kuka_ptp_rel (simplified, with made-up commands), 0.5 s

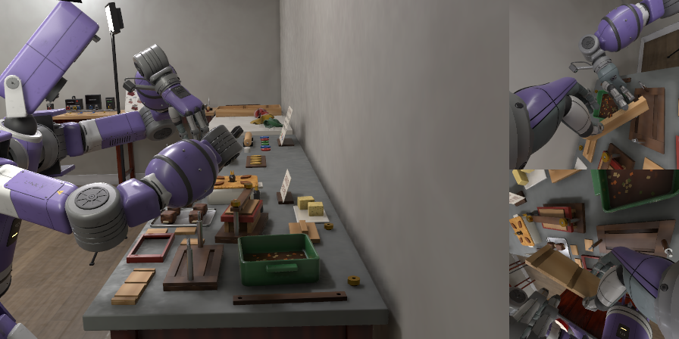R joints 101 27 -60 81 125 -92 95, 446 35 229, -71 71 1, 18 19 -97, 46, tips 15 16 124, 23 77 125, 6 77 125, -10 42 56. L joints 119 34 -52 114 77 -100 24, 471 69 309, 18 18 -97, -71 71 0, 28, tips 15 -26 124, 24 -68 126, 6 -68 125, -10 -40 66. Torso joints 433. Base. Camera 632 -1174 490, -1 98 -20, 100 0 -3

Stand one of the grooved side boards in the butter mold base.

R: PTP_REL {A1 0.02, A2 -0.14, A3 -0.03, A4 -0.44, A5 -0.01, A6 -0.16, A7 -0.23}
R: GRIP(31.8)
L: PTP_REL {A1 -0.07, A2 -0.08, A3 -0.10, A4 -0.27, A5 -0.12, A6 0.11, A7 -0.20}
L: GRIP(28.1)
SET_base({forward -75.2, left -77.4, turn_left 0.08})
